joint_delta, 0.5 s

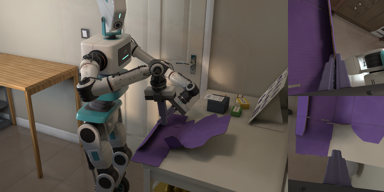R joints 78 69 -60 95 88 -99 -62, 481 -408 1042, 14 8 -99, 99 -7 14, 0. L joints 61 -1 -69 50 106 -89 -37, 390 -122 883, -59 -52 -62, -75 6 66, 3. Torso joints 395. Base. Camera 758 -1633 1694, -27 88 -39, 96 29 0

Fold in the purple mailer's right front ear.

R500500500499500500499500 L508553474623473565533497 B500500500
